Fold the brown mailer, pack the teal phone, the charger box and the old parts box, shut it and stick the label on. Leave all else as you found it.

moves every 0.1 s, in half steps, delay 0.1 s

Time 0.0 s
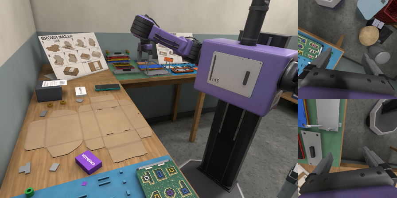C527 R497586548500600500567500425094e494522464 L576581291500600500567500425094e609491359

hold
R499500502
R495502503502496501500
R485504511506490505500
R473508519509484511500e503490503
R460510529514476514500e505484507
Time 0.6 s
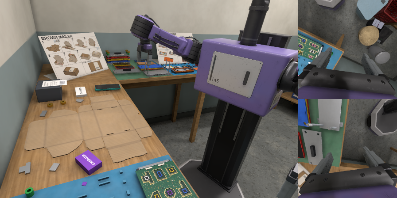C527 R496587549499600502569502427094e494522464 L576581291500600500567500425094e609491359

R448510537519470518500e507478511
R433510546525466523500e507478511
R419508552532464527500e508476512
R406502559538462529500e511472515
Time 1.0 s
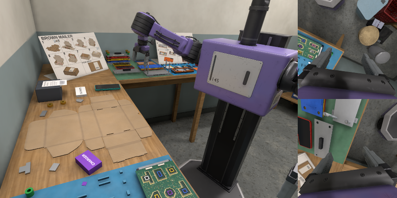C527 R487589555487599511579517441094e495519466 L576581291500600500567500425094e609491359

R396494564545464533500e513470516
R391484571550468534500e515466520
R389474574557476535500e516464521
R394464576558484533500e518464523
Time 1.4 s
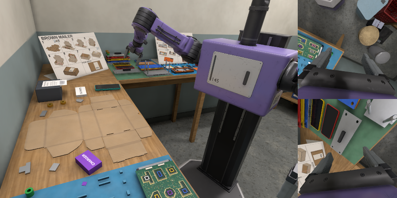C527 R471588565467590529583542464094e496514469 L576581291500600500567500425094e609491359

R406456575561496530500e519462524
R424452572558508525500e522462526
R445452566551520520500e524462528
R468460557542532512500e524464531
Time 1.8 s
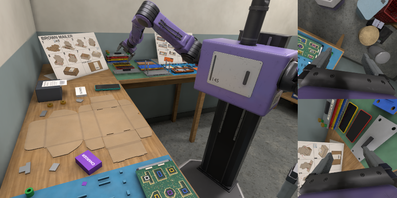C527 R455582577453570554576564484094e499508473 L576581291500600500567500425094e609491359

R485478540531538500500e524466533
R487508510517536489500e523468541
R476540469499526476500e523472551
R461564428480514465500e524476559
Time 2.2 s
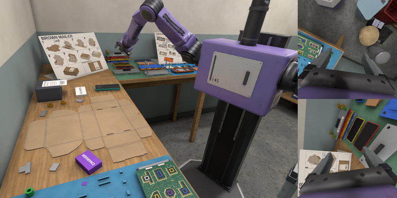C527 R452579583465559572573566481094e503502479 L576581291500600500567500425094e609491359

R455578386461500457500e524478565
R452574352447486451500e524482565
R451554334443468447500e525484560
R456524338448448443500e522490552
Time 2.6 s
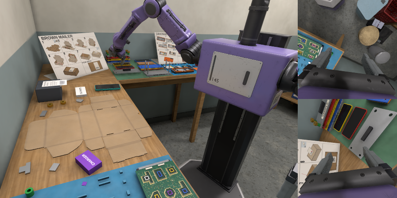C527 R445591565481578559586543471094e507499488 L576581291500600500567500425094e609491359

R463498354455430444500e518492541
R471478376464422449500e514494533
R478470395469420456500e512496526
R485464409473424464500e510498522
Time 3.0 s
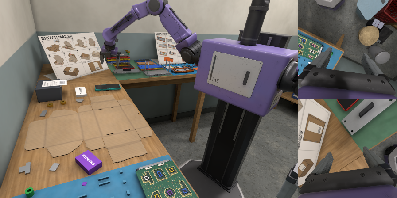C527 R438591542491594533600510499094e510497495 L576581291500600500567500425094e609491359

R487464422475430471500e510498519
R491466433477438478500e507498516
R494470445480448483500e506498515
R496476458483458489500e504498511
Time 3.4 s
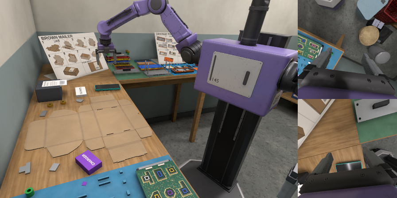C527 R436585529497598518593496536094e511497498 L576581291500600500567500425094e609491359

R496480471488470493500e504500508
R499488483494482495500
hold
hold
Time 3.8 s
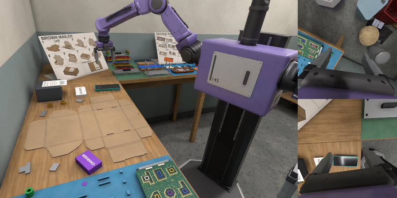C527 R436582525499599511586495552094e512497499 L576582291500600500567500425094e609491359

hold
hold
Le523496485
Le550492469
Le573492454
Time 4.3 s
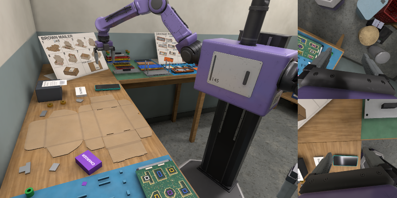C527 R436582525500599511585495552094e512497499 L576582291500600500567500425094e609491359

Le581496448
Le583504444
Le582512443
Le581520440
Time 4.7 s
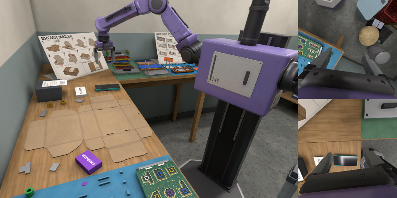C527 R436582524500599511585495552094e512497499 L576582291500600500567500425094e621490351

Le579530441
Le577538439
R501500498 Le573546441
Le570554441
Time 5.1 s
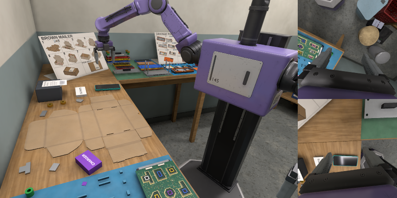C527 R436582525500599511585495552094e512497499 L576582291500600500567500425094e634494341

Le565560445
Le559568445
Le554572448
Le545576452
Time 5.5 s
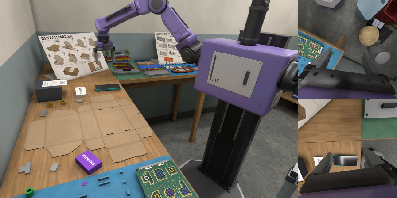C527 R436582524500599511585495552094e512497499 L576582291500600500567500425094e645503332

Le539576457
Le532578462
Le525576467
R506502474e502492476 L493502518497498503500e522562477
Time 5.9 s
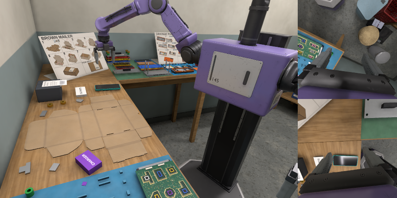C527 R436582524500599511585495552094e512497499 L576582291500600500567500425094e651515325

R516506428498500499500e507478445 L476508550494498508500e519536487
R525510380e513470422 L459512586488498511500e513512497
R532512347497500497500e520468415 L446518611486498514500e503496503
R535514331497502497500 L439518626484496516500e492486504
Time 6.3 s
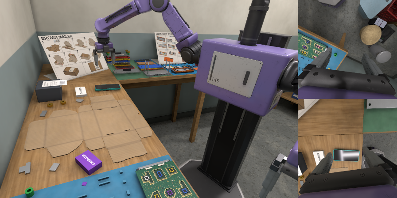C527 R438583512500599511585495552094e513494493 L572583299497600496567499426094e655522322

R537516325 L435518633485496518500e478478505
R540516322497502497500 L435518636485496518500e465472507
R540516322 L435520636485496518500e450464510
R540516322495502496500 L435520636485496518500e433458514
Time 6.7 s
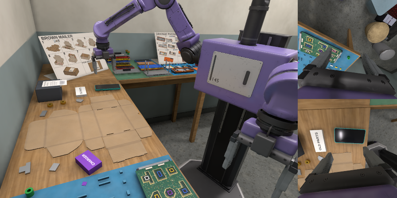C527 R444586484501600510586495551094e516490478 L561586320488598486569498428094e652519323

R540516322 L435520636485496518500e417452521
R540516322495502496500 L435520636485498518500e402450530
R537516322 L435520636483498517500e390448541
R538516321495500496500 L435520636483498517500e378448555
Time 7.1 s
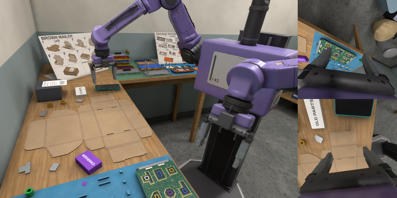C527 R450588456502600508586494550094e520490465 L551589341479595476571498430094e639512326

R538516321e507522433 L435520636485496518500e371450569
R538514321494500498500 L435520636485496518500e368456585
R537514322494502498500 L435518636485496518500e367462600
R538514321 L437518638483496517500e370472615
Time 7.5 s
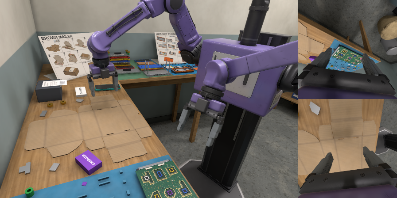C527 R456591428503600507586494550094e521493453 L540592363471590467573499432094e619504336

R538514321 L437518638483496517500e378482627
R537514322497502497500 L438518633483498517500e390492635
R536514329495502496500 L439516626486498517500e404506631
R534512341 L445514616487498515500e419518615
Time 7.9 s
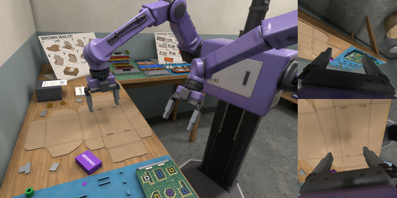C527 R462593399505600506587493550094e522501440 L530595384464583458574499433094e599500355

R530512358 L451514602488498514500e432528597
R524508390496500499500 L463510578491498511500e448532568
R514504433 L479506547
hold
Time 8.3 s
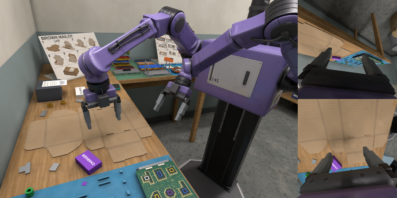C527 R467595378506600504587493549094e521512430 L523597400459577452576500434094e587503372

R501498490
hold
hold
hold
R500500500 Le494514485
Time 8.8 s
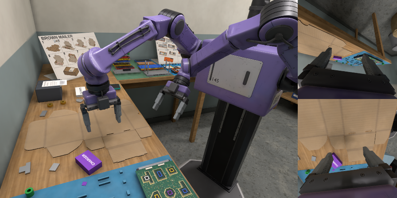C527 R467595375506600503587493549094e521514429 L522597402458577452576500434094e585505374

Le489528470
Le487536463
L498500499
hold
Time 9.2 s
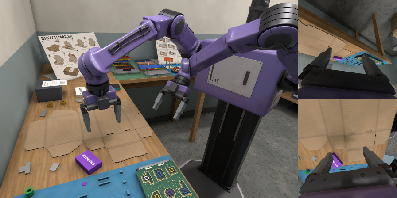C527 R467595375506600503587493549094e521514429 L522597402458577452575500434094e584508370

hold
hold
hold
hold
B502500498
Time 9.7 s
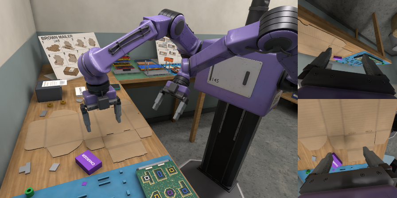C527 R467595375506600503587493549094e521514429 L522597402458577452576500434094e583510369

B509500488
B521499471
R494504500 B534499454
L492504501 B544498443
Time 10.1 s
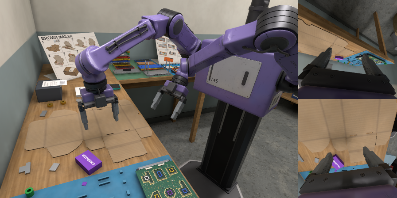C527 R463594378506600503589494546094e518514430 L518597403456577453573500432094e578510367

R493506502 B551497435
B554497429
B553497431
R500498503 B549497435
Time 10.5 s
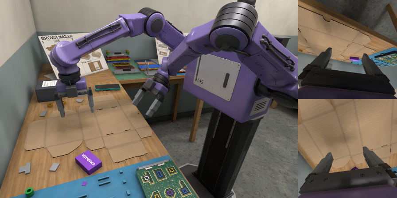C527 R435595395507600502595493529094e500514436 L495597409448577462559500419094e547510363

B543498444
B533498458
R504498498 B521499473
R505496497 L506496500
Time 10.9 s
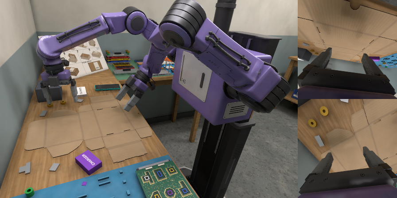C527 R414596415507600500599493513094e485514444 L475597418443577471545500411094e520510364

R507494495 L507496498
hold
hold
hold
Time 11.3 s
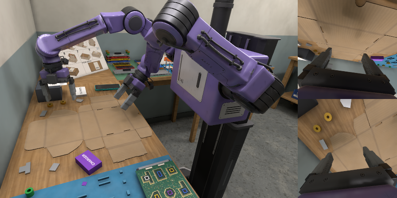C527 R413595417507600500599493511094e483514445 L474597419442577472543500410094e517510365

hold
hold
hold
hold
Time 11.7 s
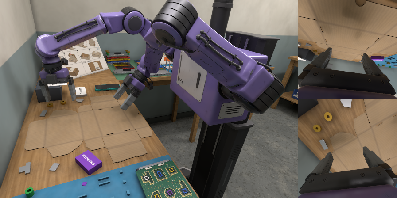C527 R413595417507600500599493511094e483514445 L473597419442577472543500410094e517510365

hold
R490526502500504500500 L499530504
R482552503500508500500 L499558510500502500500
R473576504500512500500 L498582514e478546536
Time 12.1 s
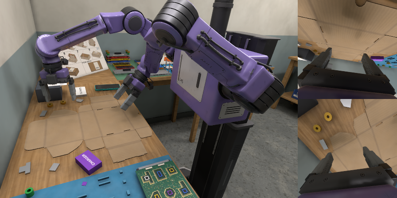C527 R412596417507600500599493511094e483514445 L473598419442577472543500410094e517510365

R469584506500514500500 L497586516e470564527
R472578505500514500500 L498578514500502500500e468570513
R479562503 L500560513e470568501
R487538500502506501500 L501538508e480548496
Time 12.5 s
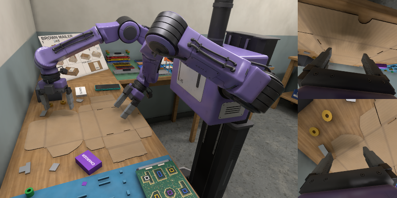C527 R408608418507600500600493503094e478525445 L473611422442577473543500410094e513519370

hold
L503518503501502498500
hold
hold
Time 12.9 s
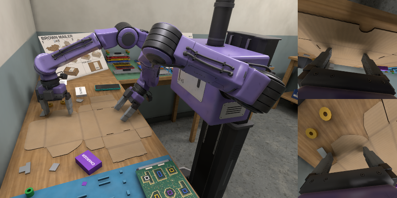C527 R407613417507600501600493501094e476529445 L473613422441576472542500409094e510524369

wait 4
R496502502
hold
hold
R496502502
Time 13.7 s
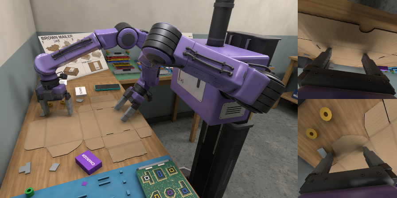C527 R407613418507600501600493501094e476530445 L473613422440575472542500409094e510524370

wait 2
R499514504 Le494516492
R502524507 L502520501
R509524511 Le491524489
R514516512
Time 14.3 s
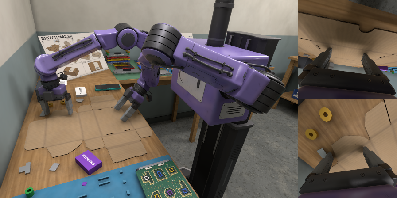C527 R407614418507600500600493501094e476530445 L473613422440575472542500409094e510524369

R514504509
R510500506504500501500
R505494504513500503500
R503488503524502509500
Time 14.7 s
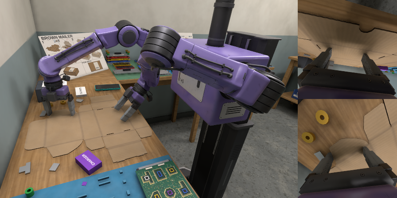C527 R408615419506600501600494501094e477527445 L473613423440575472542500409094e510525368

R503482503532502511500 L499520502
R506478505535498514500e527490462
R507468514529480506500e517478489
R509456521517464496500e511460515
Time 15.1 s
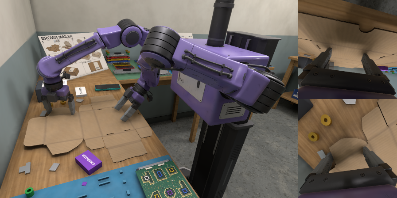C527 R409613420499599516600501500094e481526439 L473613423441576473542500409094e510525368

R515438526499464489500
R523420525482474485500
R536410525473484482500
R494514498503504503500 L496502502500500500500
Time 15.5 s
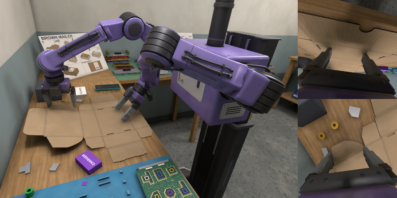C527 R410604423498598519598499517094e483517443 L474613423441576473542500409094e510525368

hold
hold
L494502495
hold
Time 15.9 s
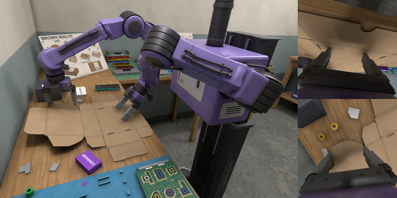C527 R410605423497598520599500516094e483518442 L473613423441576473542500409094e510525369

R502500501
hold
R494506498498498496500 L498504499
R488506495495496493500 L498506499
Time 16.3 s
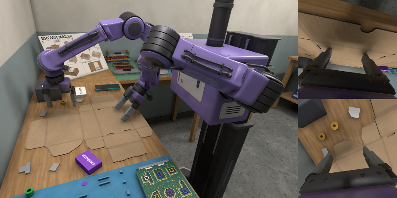C527 R410605423497598520599500516094e483519442 L473613423441576473542500409094e510525368

R488516495489496491500
R490528499484498491500
R494530500485500493500
R497522500
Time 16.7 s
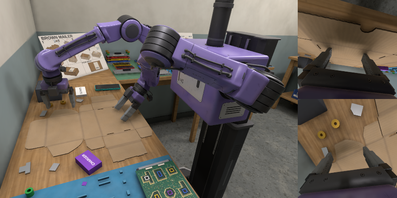C527 R408607422500599516598497518094e480522444 L473613423441576473542500409094e510525369

hold
hold
hold
hold
hold
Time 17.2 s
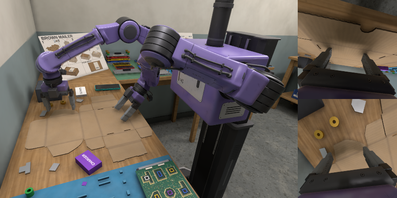C527 R408610422502599512598496517094e478524446 L473613423441576473542500409094e510525369

hold
R500500500
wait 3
R496514489488520495500 L498512499
R494526479480536493500 L498514499
R495536481480536493500
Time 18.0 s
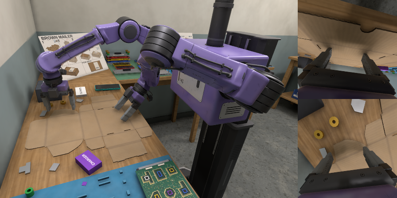C527 R408610422503599510599496516094e478524446 L473613423440576473542500409094e510525369

R501538490 L498516499
R507528501
R515516507
R512502507
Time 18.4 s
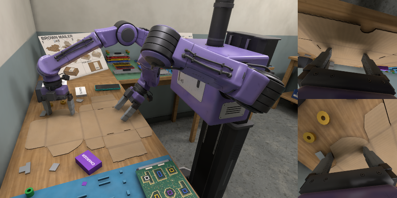C527 R408615419507600501600493500094e476527448 L473613423440575472542500409094e510525369

R510500506504500501500
R507492504515500504500
R507486501525502508500
R509482502534502510500
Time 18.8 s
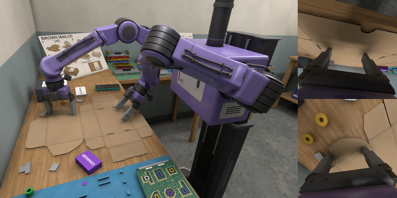C527 R409615420504600502600496501094e477524447 L474613423440575472542500409094e510525369

R509478505535498511500
R511470512527480505500e522480477
R512458520517464496500
R519438524500464487500
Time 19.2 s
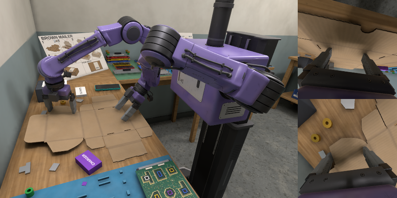C527 R410611421496598520600503503094e482523441 L474613423440575473541500409094e510525369

R528420523486474483500
R542410525474482481500
R551406527470486480500
R561410533467486480500
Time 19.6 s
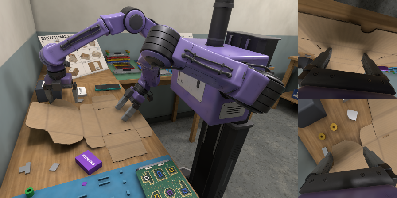C527 R413599424499599515598499519094e484512447 L474613423440576473541500409094e510525369

R565414534467484480500
R573422538469482481500
R576428540472480484500
R580440541473482488500
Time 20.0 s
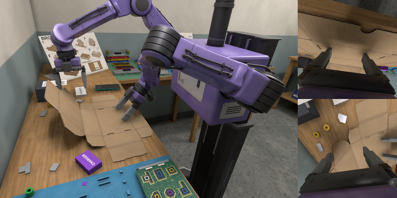C527 R423585430508600496596494528094e489498462 L474613423440575473541500409094e510525369

R581452544476482491500
R572474548484486497500
R557492548492488504483
R522512529498492506500
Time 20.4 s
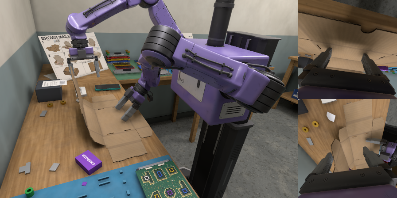C527 R436576437513598484592494538094e498488477 L474613423440575473541500409094e510525369

R491522508500496503461
R468526489
R457526480501500498468
R459518481
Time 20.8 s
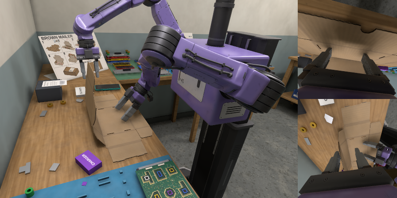C527 R438578440511598483591497541047e500487480 L474613423440575473541500409094e510525369

R464512483500500500482
R475506489
hold
hold
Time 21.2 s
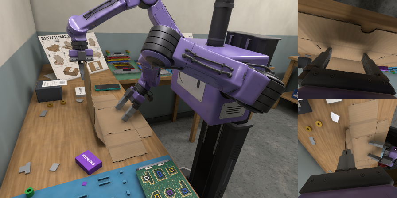C527 R432579437510598482591498541002e496490478 L474613423440575473541500409094e510525369

hold
hold
R527502512492498519500e552468525
R550494521482498540500e599444557
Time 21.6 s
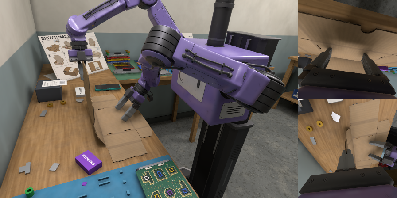C527 R432579436509598482591499541002e495490478 L474613423440575473541500409094e510525369

R559492523480498543500
R547496519486498530500
R531500513493498515500e540492555
R519504508495498509500e515510578
